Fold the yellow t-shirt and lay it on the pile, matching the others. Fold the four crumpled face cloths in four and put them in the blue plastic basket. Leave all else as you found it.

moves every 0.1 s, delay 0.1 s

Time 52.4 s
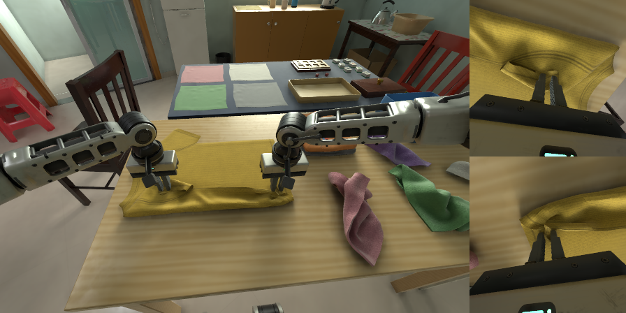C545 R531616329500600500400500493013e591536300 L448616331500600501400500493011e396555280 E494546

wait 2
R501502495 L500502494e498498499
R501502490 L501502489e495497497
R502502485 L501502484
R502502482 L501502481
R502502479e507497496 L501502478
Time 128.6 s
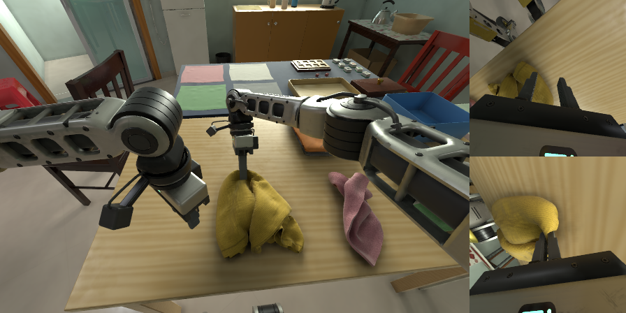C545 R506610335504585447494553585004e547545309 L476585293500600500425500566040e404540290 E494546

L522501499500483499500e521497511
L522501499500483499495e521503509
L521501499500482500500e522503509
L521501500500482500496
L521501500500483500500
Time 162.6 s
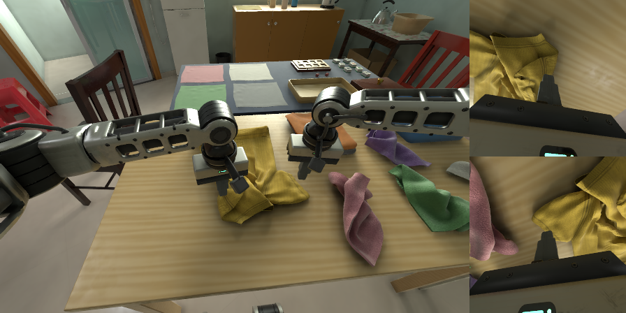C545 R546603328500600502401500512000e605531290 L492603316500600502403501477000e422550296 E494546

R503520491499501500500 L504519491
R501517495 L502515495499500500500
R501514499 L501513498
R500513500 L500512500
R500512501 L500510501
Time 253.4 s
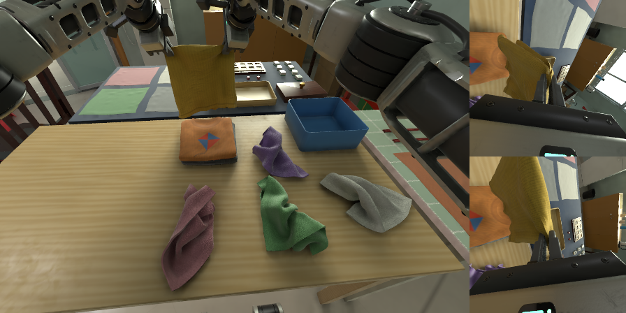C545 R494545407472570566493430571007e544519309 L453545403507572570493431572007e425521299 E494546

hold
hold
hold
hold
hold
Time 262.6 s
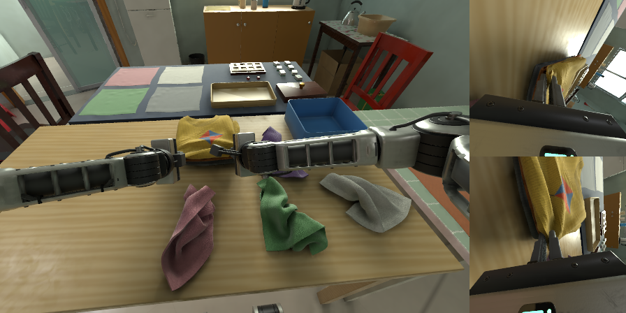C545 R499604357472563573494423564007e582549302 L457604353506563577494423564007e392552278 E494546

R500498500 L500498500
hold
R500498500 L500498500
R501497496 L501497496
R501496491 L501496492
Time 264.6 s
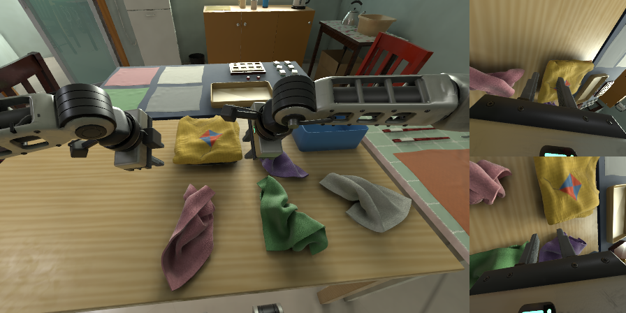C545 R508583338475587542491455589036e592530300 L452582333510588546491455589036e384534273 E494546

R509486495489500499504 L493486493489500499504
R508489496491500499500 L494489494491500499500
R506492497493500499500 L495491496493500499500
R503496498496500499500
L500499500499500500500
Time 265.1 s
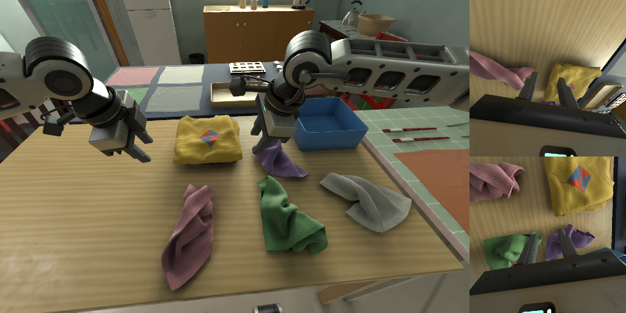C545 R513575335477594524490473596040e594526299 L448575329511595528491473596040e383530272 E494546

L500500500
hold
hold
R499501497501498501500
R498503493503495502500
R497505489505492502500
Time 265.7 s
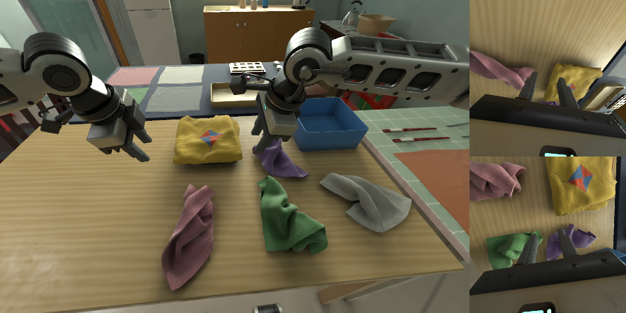C545 R513575335476594524489473596040e594526298 L448575329511596527491474596040e383529273 E494546

R495507487506491502497
R494508486507490502500
R494509485508489502500
R494510484509488503500
R493510483509487503500
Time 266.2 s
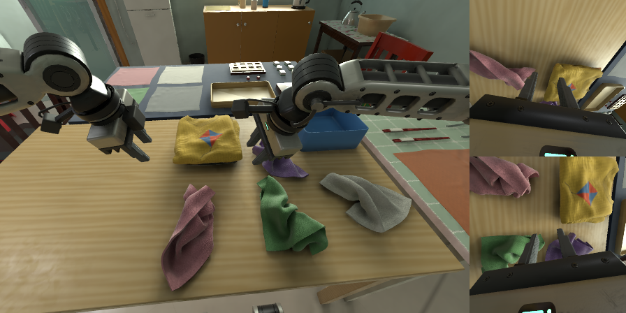C545 R510579328468590530474461589037e598529296 L448575329511596527491474596040e383529273 E494546

R492511483508487503500
R492511485508487503500
R492511486508487503500
R491511487508488503497
R491511490507489502500e503506498
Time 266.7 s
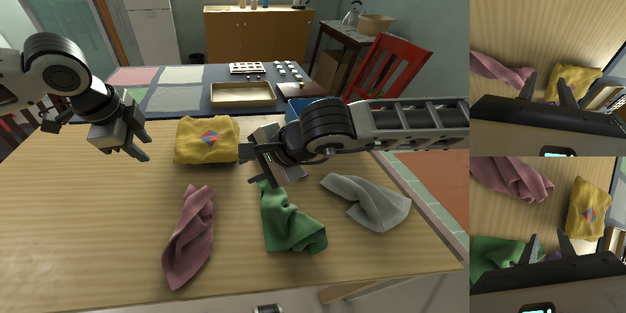C545 R506585319456583535457446572037e602534292 L448575329511596527491474596040e383529273 E494546

R491510492507490502500
R490510494506491502500
R490512495505492502500
R490513497505492502500
R489512497506492502500
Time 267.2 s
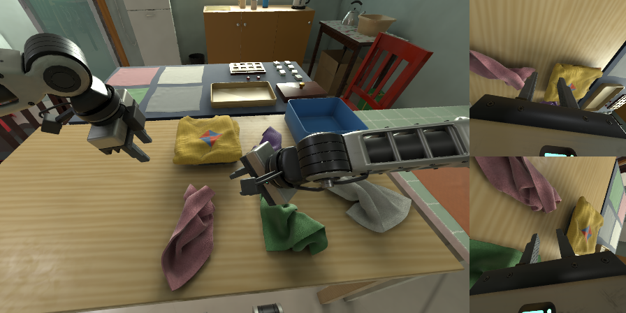C545 R500591315446576536447436556034e601539292 L448575329511596527491474596040e383529273 E494546

R488513496506492502500
R487513496506491502500
R488513497505492502500
R489512498505493502500
R490511498504494501500
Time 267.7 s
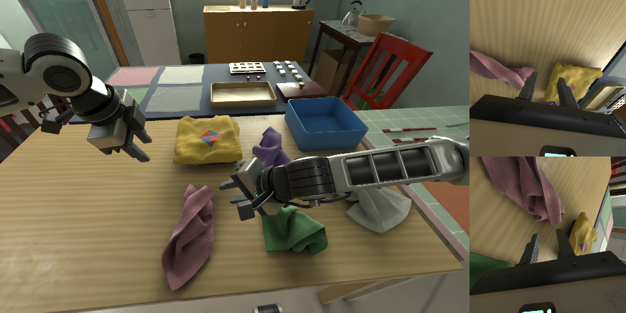C545 R494598313438570535442429540034e599546293 L448575329511596527491474596040e383529273 E494546

R491509498503495501497
R493507498503496501500
R495505499502497501500
R497503500
R499501500
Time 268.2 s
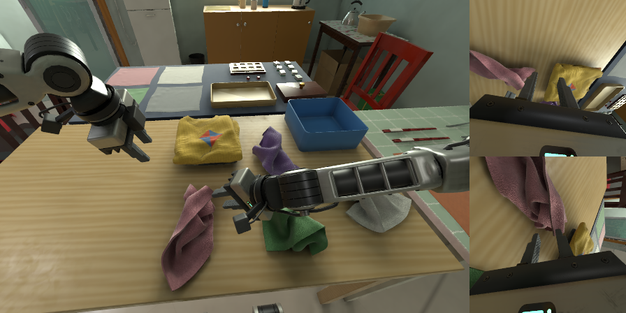C545 R489603313434567533440426530031e596550293 L448575329511596527491474596040e383529273 E494546

hold
hold
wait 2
R497500501
R493501503
R489501505
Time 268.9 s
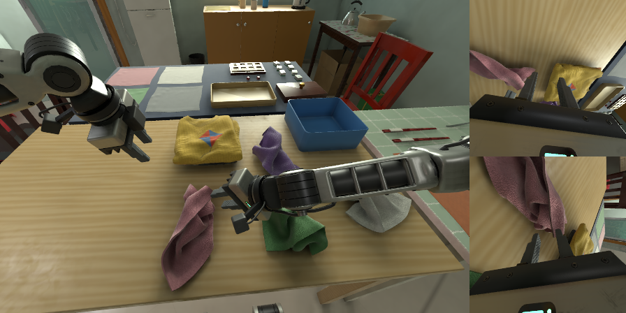C545 R488603313433567533440426530031e596550294 L448575329511596527491474596040e383529273 E494546

R487501505e487500509
R487502505e486500509
R487502505
R489501505
R492500503
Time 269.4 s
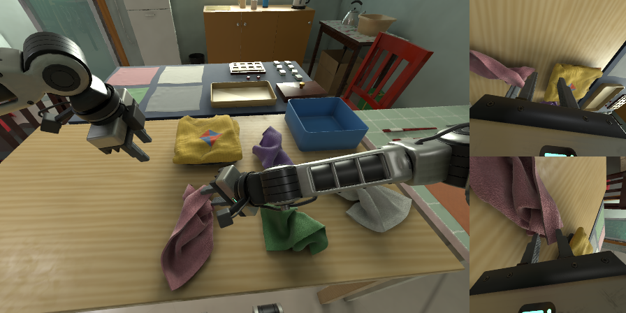C545 R482604316433567533440426530031e589551298 L448575329511596527491474596040e383529273 E494546

R496500502
hold
hold
R500500500501500500489
hold
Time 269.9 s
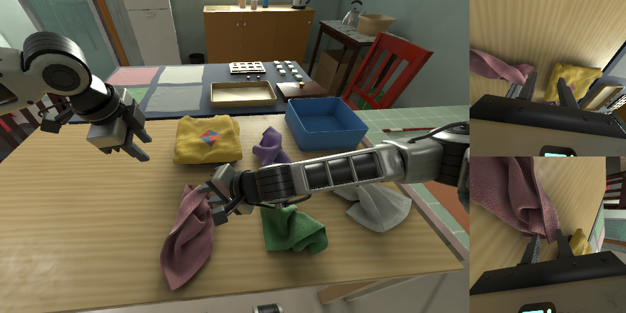C545 R480604317433567533440426530026e587551299 L448575329511596527491474596040e383529273 E494546

R500500500500500500480
hold
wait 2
R500499500
hold
hold
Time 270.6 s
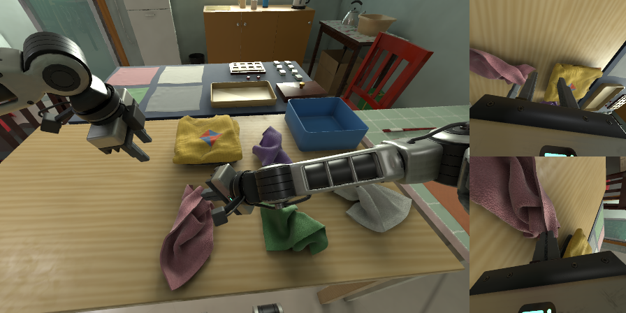C545 R480604317434567533440426530002e587551299 L448575329511596527491474596040e383529273 E494546

hold
R501497499498501500500 L500500499499500499500
R502493498496502500500 L500501498499500497500
R502488498495504500500 L500501498499500495500
R502486498494505500500 L500501497500501495500
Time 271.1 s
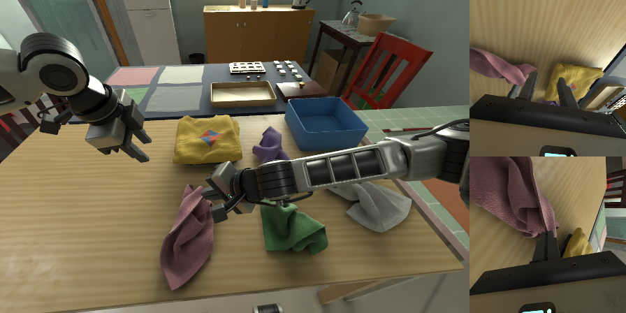C545 R481601316434568532441427534002e587550299 L448575328514595526490475596040e383530272 E494546

R502484497493505500500 L500501497500501494500
R502481497492505501500 L500502497499501493503
R503480497491506500500 L500502496498501492500
R504479497490507500500 L500502496498502492500
R504478497490507500500e500481503 L500502496499502491500
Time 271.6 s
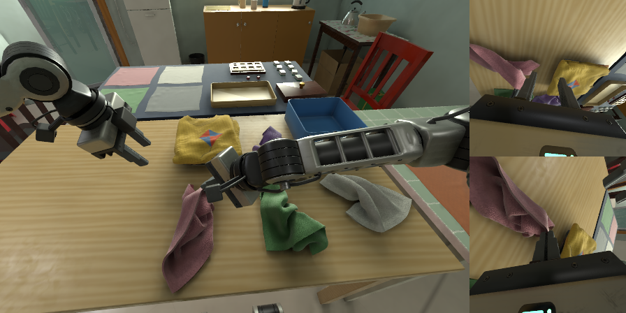C545 R482591314437572529445433550002e588544300 L448576327527593524489478597043e380532267 E494546

R503478498490507500500e501481503 L500502495499501490500
R503478498491506500500 L500502495499501490500
R504479499491506500500 L500502495499502489500
R504479500491506500500 L501503495498502489500
R504478501491506501500 L501502495498502489503
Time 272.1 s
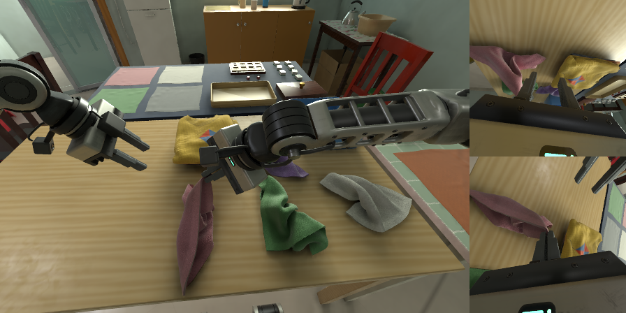C545 R484579313440577523453443567002e589535301 L448577324545587520489483598043e376535260 E494546

R505477502491506501500 L500502495499502489500
R505476501491507500500 L500503494498502488500
R505474501490507500500 L500503494498502488500
R506474501489507500500 L500502495498502488500
R507473502489508500500 L500502495499501489500
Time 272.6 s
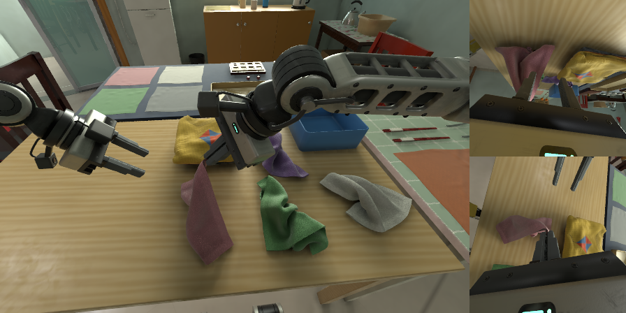C545 R487566314442580516463456582002e591529301 L448578321563576515489489599046e373538254 E494546

R507472501489508500500 L500503495499501489500
R507472501489507500500 L500502495498502489500
R507473502489507500500e501486498 L500502495498502490503
R507473502489508500500e500485498 L500502495499502490500
R507474501490508500500 L501502495499501490500
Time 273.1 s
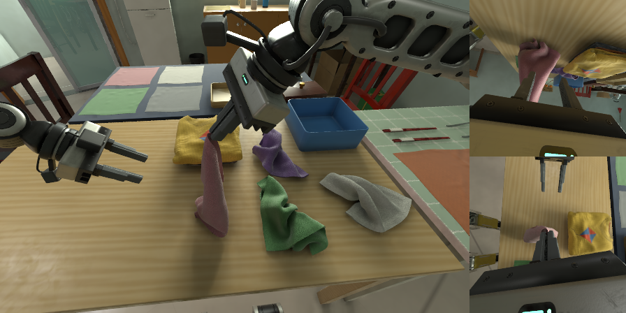C545 R491550315443582507477476594002e592521299 L448580318579560510491495599049e372541248 E494546

R507475501490507500500 L501503496498501491500
R507476501491506500500 L500502496499502492500
R506478502492506500500 L500502496499502493500
R505480501492505500500 L500501497499501493500
R504483501493505500500 L500501498499501494500
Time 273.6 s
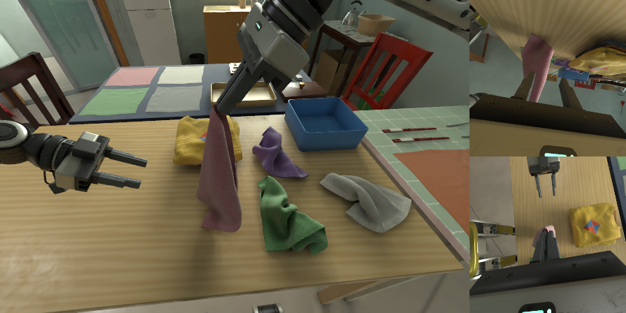C545 R494538315443582501487491599002e592517298 L449581316587549507493498600049e372543247 E494546

R504485501494504500500 L500501498499501495500
R503488501495503500500 L501501497
R502491501496503500500 L501501498500500498500
L500501499500500498500
R501499500
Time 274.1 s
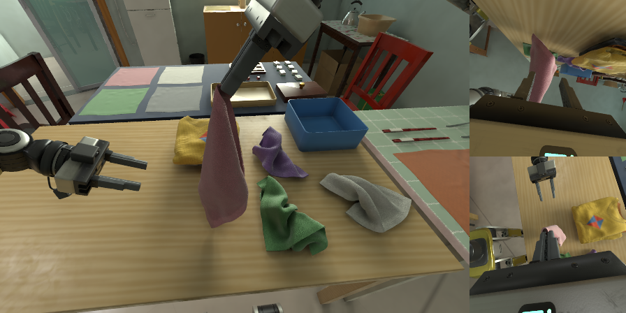C545 R496531315443582496494500600002e591514298 L449581315590543506494500600049e372545246 E494546

hold
hold
hold
hold
hold
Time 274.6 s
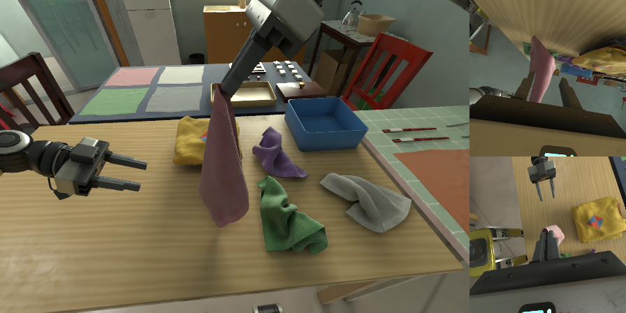C545 R496532315443582497494500600002e592514298 L449581315590542506494500600049e372545246 E494546

hold
hold
hold
hold
hold
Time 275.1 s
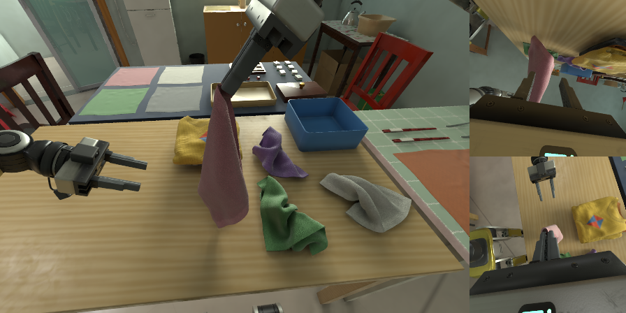C545 R496532315443582497494500600002e592514298 L449581315590542506494500600049e372545246 E494546

hold
hold
hold
hold
hold
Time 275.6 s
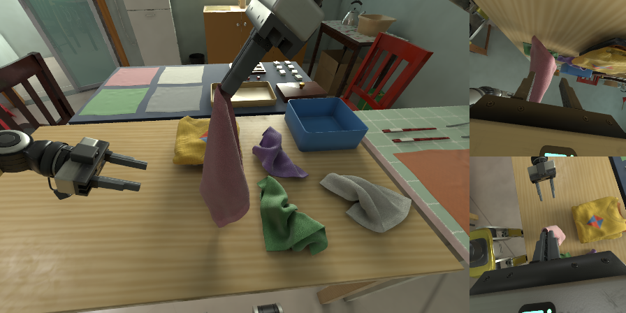C545 R496532315443582497494500600002e592514298 L449581315590542506494500600049e372545246 E494546

hold
hold
hold
hold
hold
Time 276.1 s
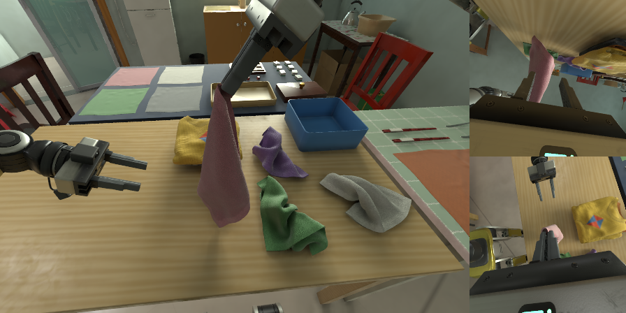C545 R496532315443582497494500600002e592514298 L449581315590542506494500600049e372545246 E494546

hold
hold
hold
R500499501499502498500
R500499502498504496500
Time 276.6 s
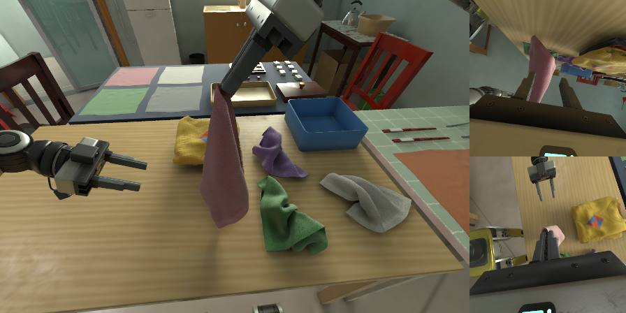C545 R496532315443582497494500600002e591514298 L449581315590542506494500600049e372545246 E494546

R499499502497506494500
R500499502497507492500
R500498503497508491500
R500498503496509490500
R500498503496510488500
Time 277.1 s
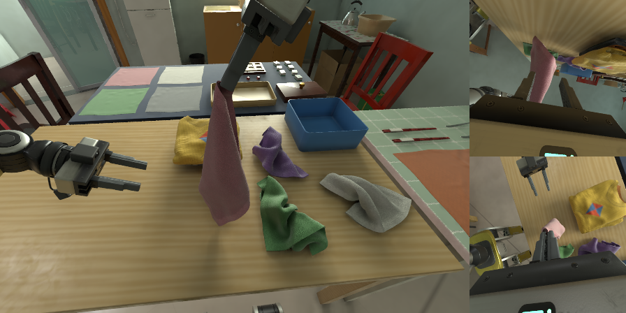C545 R496531317455589498507506600002e587509299 L449581315590542506494500600049e372545246 E494546

R500499503496511487500
R499499503495511487500
R499498504495511487500
R500498504495511487500
R500498503496512487500
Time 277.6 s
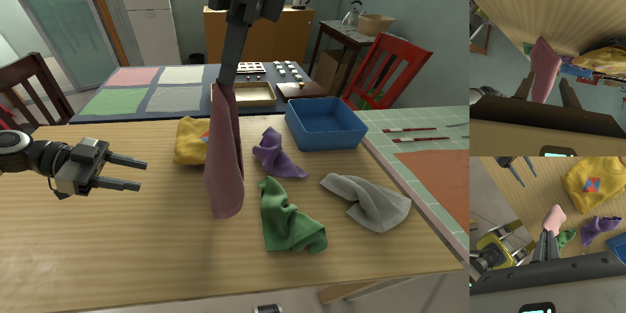C545 R496530319477597496528511595002e575500301 L449581315590542506494500600049e372545246 E494546

R500498503496512487500e477485498
R499498504495511487500
R499498504495511488500
R500499503496511488500e476488496
R500498503496511487500e475485493 Le499496501
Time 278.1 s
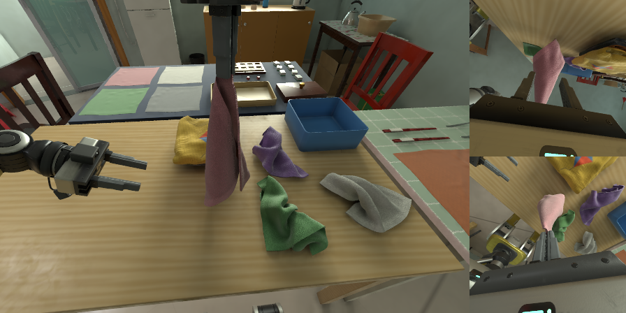C545 R496529321499599489550510586002e562494301 L449581315590542506494500600049e372545246 E494546

R499497503496511487500e473486493
R499498503496510489500e474489493
R500499503496509490500e476492493
R500499503497508491500e478493493
R500499502497507492500e481494494
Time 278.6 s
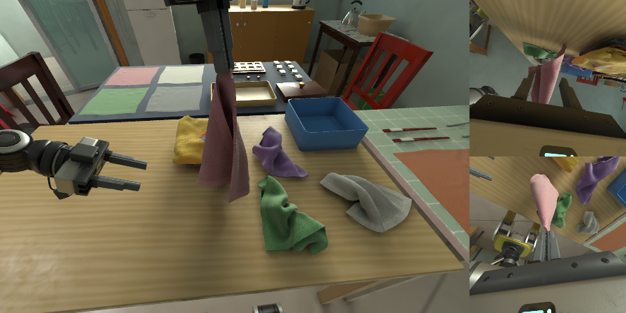C545 R496528322517596480567504574002e549487297 L449581315590542506494500600049e372544246 E494546

R500499502498505494500
R500499501499504496500e489498496
R500500501
hold
hold
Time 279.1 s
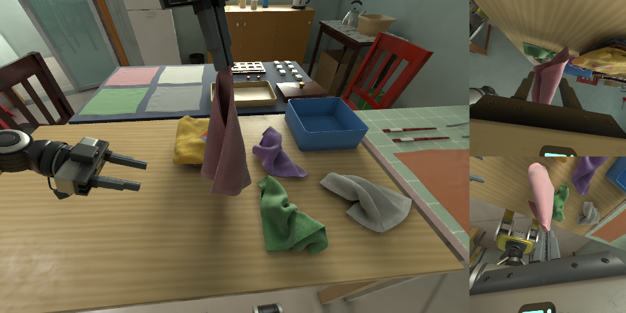C545 R496527323523594476572500569002e541486295 L449581315590542506494500600049e372544247 E494546

hold
hold
hold
hold
hold
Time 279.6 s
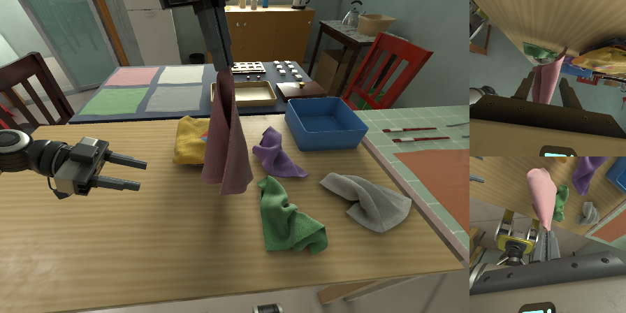C545 R496527323523594476572500569002e541486295 L449581315590542506494500600049e372544246 E494546

hold
hold
hold
hold
hold
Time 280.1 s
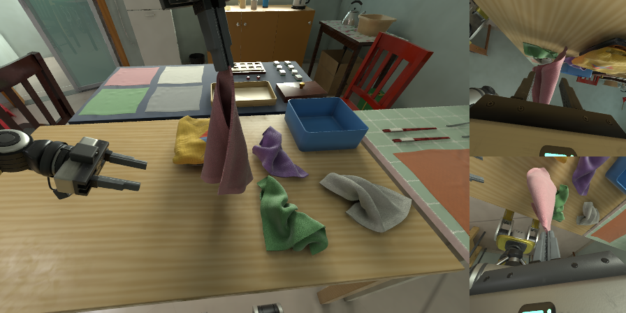C545 R496527323523594476572500569002e541486295 L449581315590542506494500600049e372544246 E494546

hold
hold
hold
hold
hold
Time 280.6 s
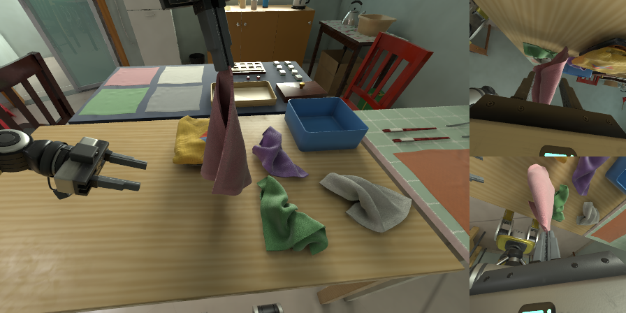C545 R496527323523594476572500569002e541486295 L449581315590542506494500600049e372544246 E494546

hold
hold
hold
hold
hold
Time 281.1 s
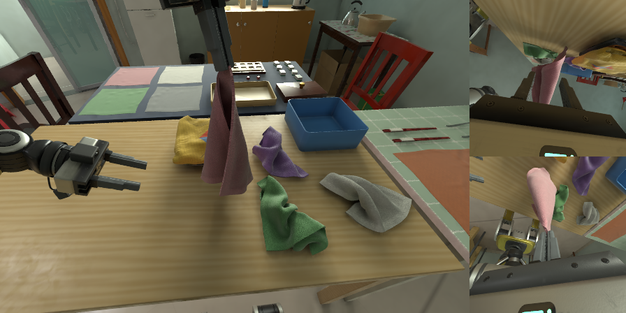C545 R496527323523594476572500569002e541486295 L449581315590542506494500600049e372544246 E494546

hold
hold
hold
hold
hold
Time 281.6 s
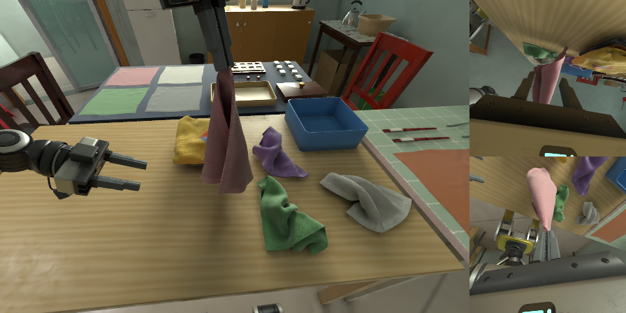C545 R496527323523594476572500569002e541486295 L449581315590542506494500600049e372544246 E494546

hold
hold
hold
hold
hold
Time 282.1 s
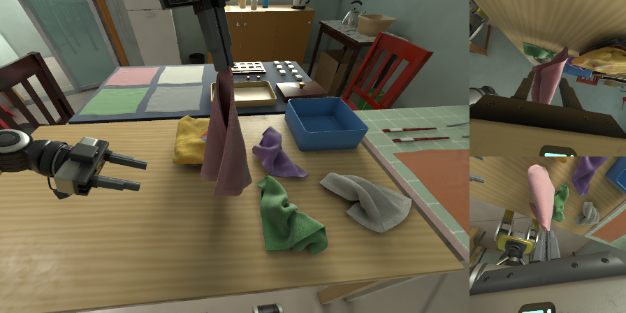C545 R496527323523594476572500569002e541486295 L449581315590542506494500600049e372544246 E494546

hold
hold
hold
hold
hold
hold
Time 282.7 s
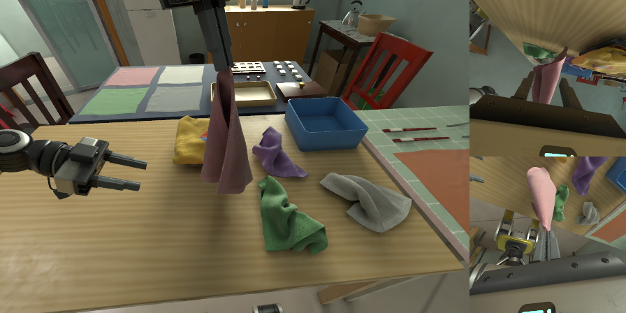C545 R496527323523594476572500569002e541486295 L449581315590542506494500600049e372544246 E494546

hold
hold
hold
hold
hold
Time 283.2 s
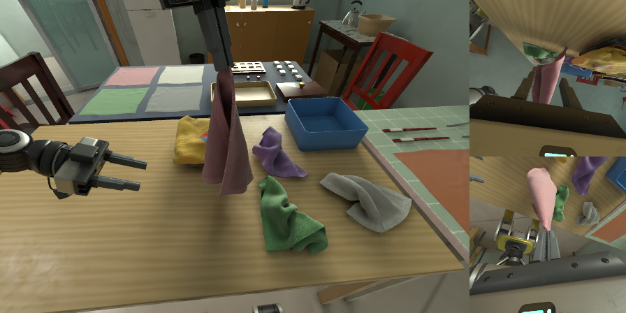C545 R496527323523594476572500569002e541486295 L449581315590542506494500600049e372544246 E494546

hold
hold
hold
hold
hold
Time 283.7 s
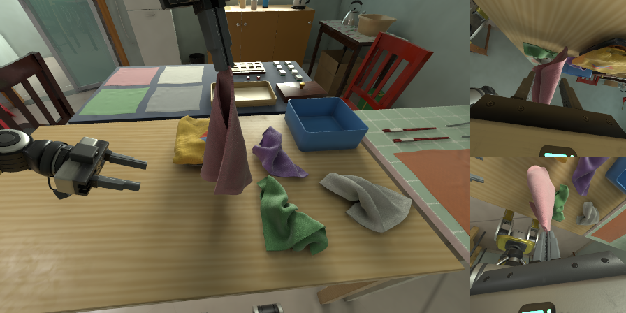C545 R496527323523594476572500569002e541486295 L449581315590542506494500600049e372544246 E494546

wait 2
L504500499500499499500
L509500498499499497500
L513500496499498496500
L516501495499497495496
L518501495499497494500
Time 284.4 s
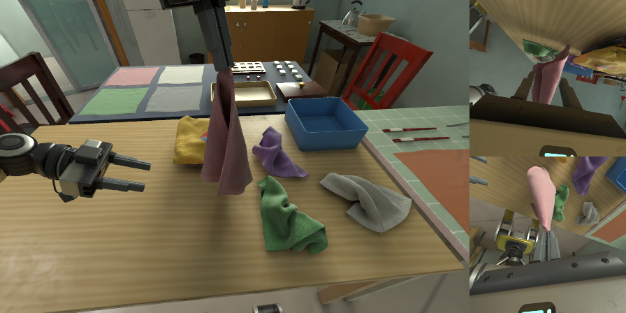C545 R496527323523594476572500569002e541486295 L452581314592539507492501600049e372545246 E494546

L520501495499497493497
L523501494499496493500
L524501493499496493497
L524501493499496492500
L524501493498496492500
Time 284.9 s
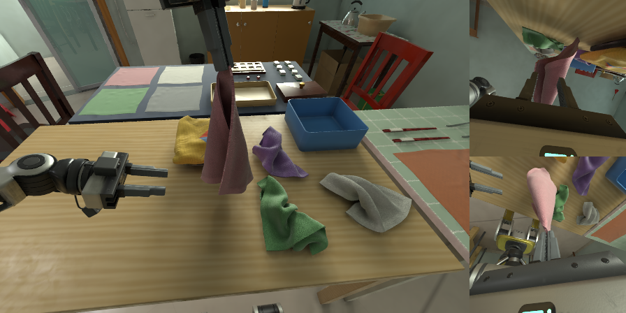C545 R496527323523594476572500569002e541486295 L463582311595528513486505599039e373548246 E494546

L525500493498496492500e506519498
L524501494499496492495e507523496
L522501494499496493500e508522496
L521500494499497493500e509522496
L519501495499497494500e509521495
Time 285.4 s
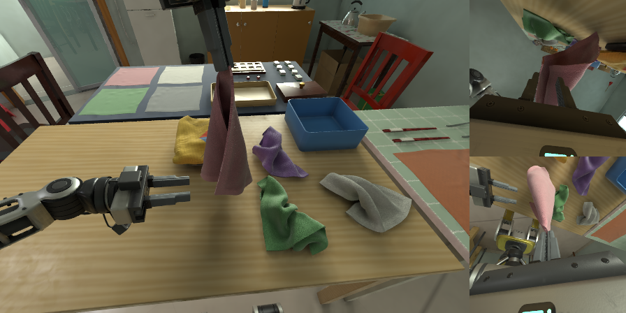C545 R496527323523594476572500569002e541486295 L476582307597514519479510597034e376559244 E494546

L516501496499497495500e509519495
L512500497499498496500e507515495
L508500497500499497497e506511496
L504500499500499499497e503506498
Le501502500
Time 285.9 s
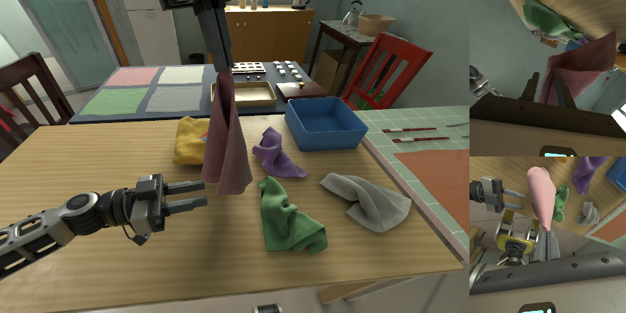C545 R496528323523594476572500569002e541486295 L484583305597505523476514596031e380568242 E494546

hold
L500500499
hold
hold
hold
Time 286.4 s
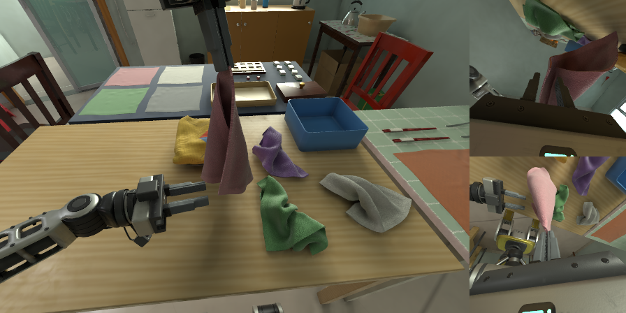C545 R496527323523594476572500569002e541486295 L485583305597506524476514596031e380568242 E494546

hold
hold
hold
hold
hold
L503500500500500500496
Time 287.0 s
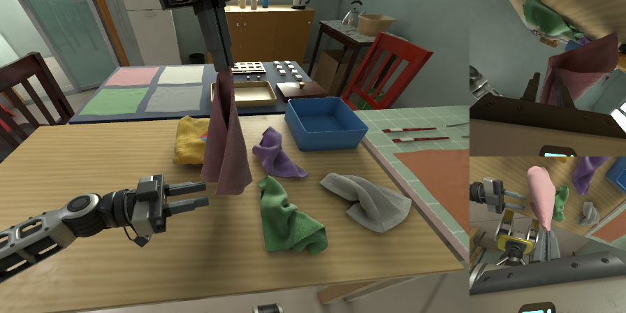C545 R496527323523594476572500569002e541486295 L485583304597506524476514596031e380568242 E494546

L507500500500500500492
L510500501
L511501501
L511501501
L511501502
